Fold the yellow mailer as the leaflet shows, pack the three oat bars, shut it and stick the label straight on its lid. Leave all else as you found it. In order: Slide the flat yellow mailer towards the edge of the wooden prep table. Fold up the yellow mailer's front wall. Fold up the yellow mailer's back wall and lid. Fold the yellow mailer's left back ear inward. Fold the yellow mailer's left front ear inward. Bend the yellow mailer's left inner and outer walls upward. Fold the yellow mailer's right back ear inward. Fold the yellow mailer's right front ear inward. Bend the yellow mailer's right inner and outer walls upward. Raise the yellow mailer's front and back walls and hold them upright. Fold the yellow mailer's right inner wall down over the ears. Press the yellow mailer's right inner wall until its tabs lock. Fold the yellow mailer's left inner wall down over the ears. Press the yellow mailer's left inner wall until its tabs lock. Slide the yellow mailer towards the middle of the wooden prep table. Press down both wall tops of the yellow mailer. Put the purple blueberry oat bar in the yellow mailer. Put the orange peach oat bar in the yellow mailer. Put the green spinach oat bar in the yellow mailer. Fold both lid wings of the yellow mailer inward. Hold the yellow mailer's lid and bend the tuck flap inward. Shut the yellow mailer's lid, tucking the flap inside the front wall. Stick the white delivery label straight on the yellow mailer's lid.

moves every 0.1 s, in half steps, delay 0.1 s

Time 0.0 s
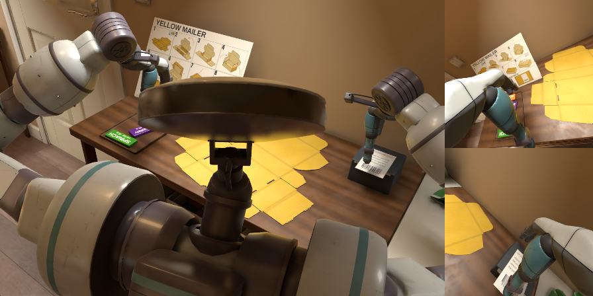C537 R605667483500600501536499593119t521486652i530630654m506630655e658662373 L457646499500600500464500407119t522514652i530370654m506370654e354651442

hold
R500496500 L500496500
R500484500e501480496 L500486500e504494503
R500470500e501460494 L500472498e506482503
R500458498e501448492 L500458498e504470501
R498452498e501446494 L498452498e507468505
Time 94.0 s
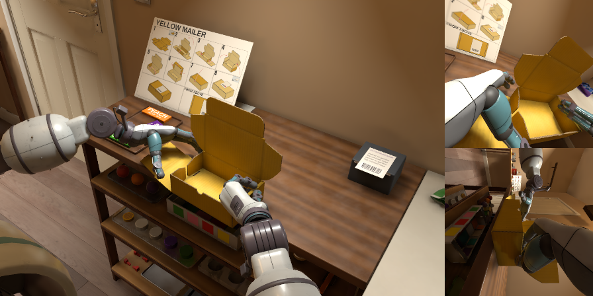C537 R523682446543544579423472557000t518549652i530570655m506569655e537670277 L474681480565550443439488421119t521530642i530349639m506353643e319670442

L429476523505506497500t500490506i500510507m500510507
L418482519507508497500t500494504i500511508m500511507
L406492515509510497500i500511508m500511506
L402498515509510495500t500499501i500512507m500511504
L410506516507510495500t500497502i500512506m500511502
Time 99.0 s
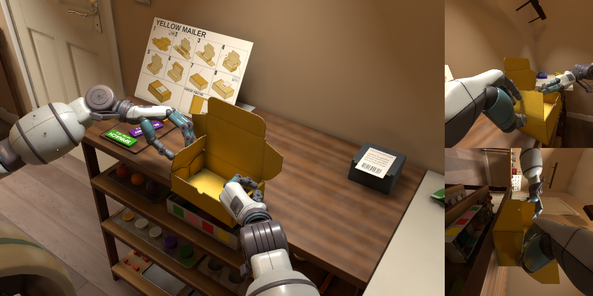C537 R523682446543544579423472557000t517549652i530570655m505568655e537671277 L473672480555572458417555486039t521470653i530408653m506414654e332677441

L516512488531520487500t500503500i500498501m500498500
L514514490531520487500t500502500i500499501
L511514492530520489500t500504500i500498500m500497500
L509514493530520489500i500499500m500497500
L509516493530520489500t500503500i501500500m500497500
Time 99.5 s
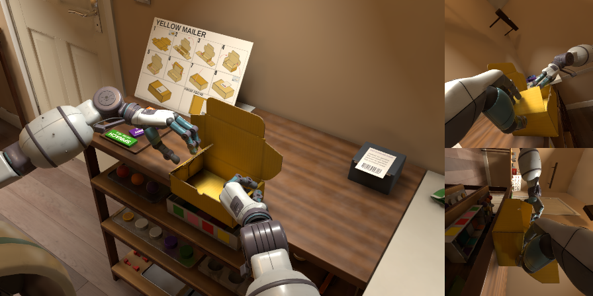C537 R523682446543544579423472557000t516549652i530570655m505568655e537671277 L476675478558576471426565520045t521473653i529404654m506411654e340680440

L509516493528518488500t500503500m500497500
L509516495528518492500i501501501
L509516495526516500500
L511514496523512508500i500503500
L511514494520508515500
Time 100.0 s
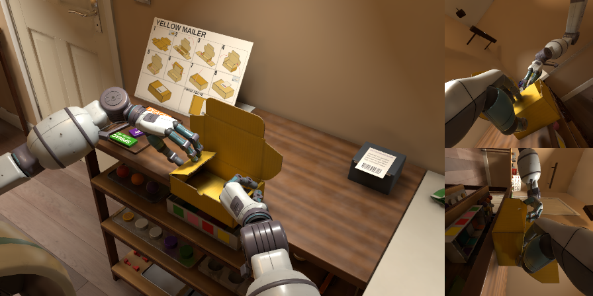C537 R523682446543544579423472557000t516549652i530570655m505569655e537671277 L478679476560578481436561547051t521476653i530404655m506407654e344680441

L513514494519506523500t500499500m500501500
L511516496518504527500t500498500i500504500m500502500
L509516497518502527500t501496500i500503500m500501500
L507516497518500525500t501495500i500503500m500501500
L507516497518500525500t501495500i500504500m500502500e506468527
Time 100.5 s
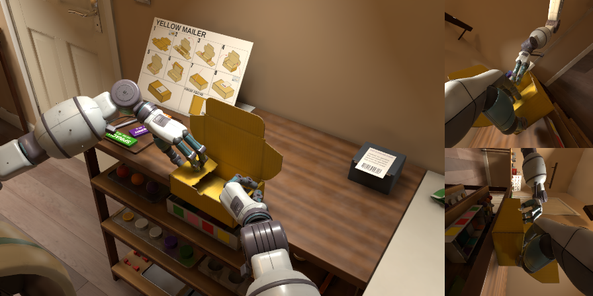C537 R523682446543544579423472557000t516549652i530570655m505569655e537671277 L480683475541591493428537558045t521474653i530408655m506409654e346672449

L504516499519500523500t500496500
Rt508523490 L504516501519500523500t500496500i500503500m500503500
L502516502517500521500i500503500m500503500
L502514502513500518500t500497499i500504499
L500512502512500516500t500497499i500504499m500503499
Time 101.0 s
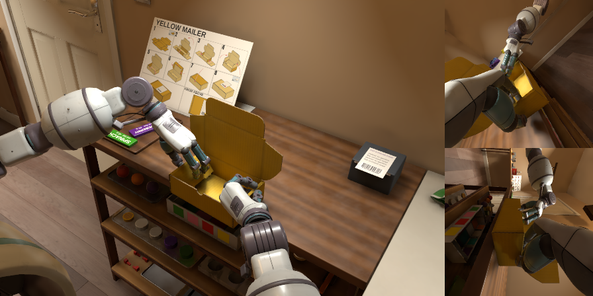C537 R523682446543544579423472557000t517549652i530570655m505568655e537671277 L480686475522597509423512562036t522468653i529411655m506412654e350665454

L500510502510500514500i500504500m500502500
L499508504510500512500t500498500
L499508504508500511500
L500508502507500509500t500498500i500503499m500502500
L502506500505500507500t500497500i500504499
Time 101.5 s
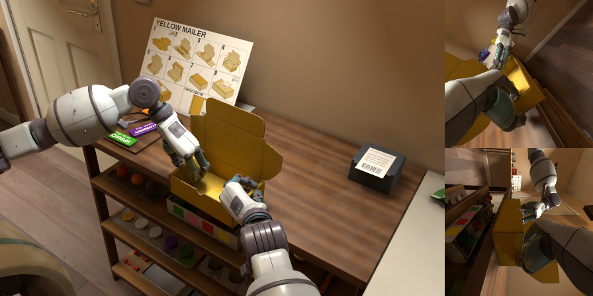C537 R523682446543544579423472557000t517549651i530570655m505568655e537671277 L479688476511598518422497562031t522465652i529414655m506414654e352662456

L504508501m500503500
L504508501m500502500
L502508500t500498500i501504500m500502500
L502508500
Lm500502500
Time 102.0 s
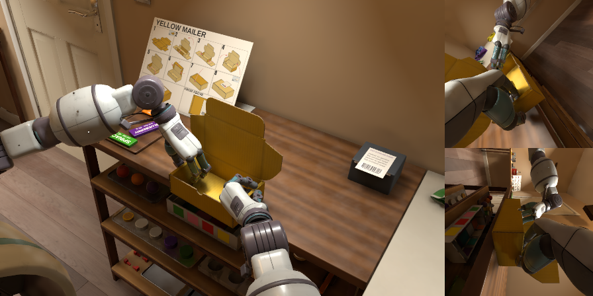C537 R523682446543544579423472557000t517549651i530570655m505568655e537671277 L480688475509598520422495562025t522462652i530416654m506417654e353662457

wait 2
L500504502
L499502504
Lt500497499i500505499m500502499
L497500504
L497500504
L497498506t500497500i500506499m500503500
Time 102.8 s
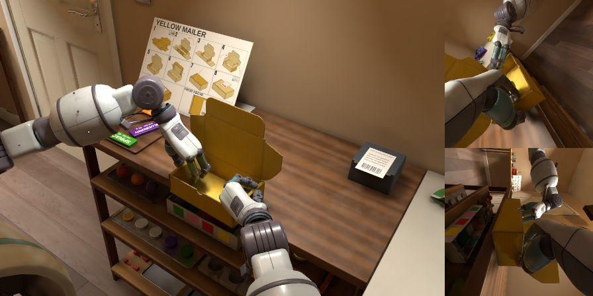C537 R523682446543544579423472557000t517549651i530570655m505568655e537671277 L480688475509598520422495562022t522460652i530417654m506419654e353662457

L497496506t500496500
Lt500496499i500507498m500503499
L497496504t500494499i500509498m500505499
L497496504t500494498i499510498m500506498
L497496506t500493498i499511498
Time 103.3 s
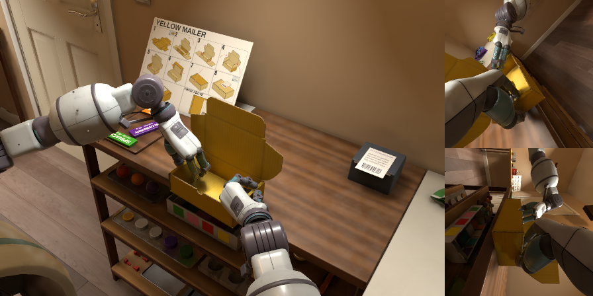C537 R523682446543544579423472557000t517549651i530570655m505568655e537671277 L479687476509598520422495562019t522458652i530417655m505419655e353662457

Lt500492498m501506498
L497498506i500512497
L495498505t501491497m501507497
Lt501490497i500513497
L497498506t501489496i500514496
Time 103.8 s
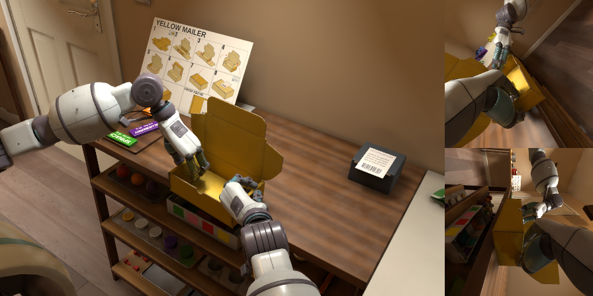C537 R523682446543544579423472557000t517549651i530570655m505568655e537671277 L479687476509598519422495562018t522457652i530418655m506419654e353662457

Lm500508498
Lt501488496i500515495m500508497
Lt501487496
Lt502486495i500515495
Lt502485495i499515495m500508497
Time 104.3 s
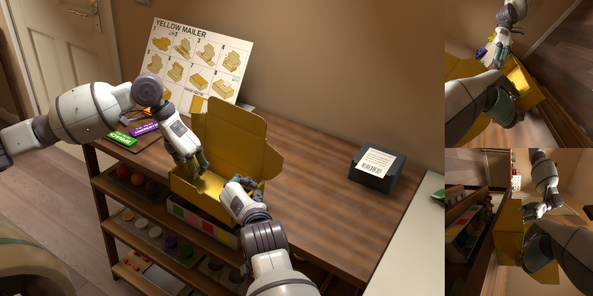C537 R523682446543544579423472557000t517549651i530570655m505568655e537671277 L479687476509598519422495562015t522456651i530420654m506421654e353661457

Lt502485495i499516496m500508498
Lt502485495i499515496
Lt502484495i500514496m501507498
Lt502483494i500514495m501507497
L502498500t502483494m501506498
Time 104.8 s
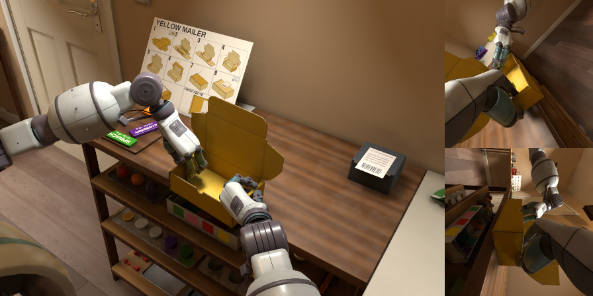C537 R523682446543544579423472557000t517549651i530570655m505568655e537671277 L478687477509598520422495562005t522451650i530427653m506426653e352661457

L502498500i500512496m500506498
L500498502m500506498
L500498502t502483494i500513496m500507498
hold
hold
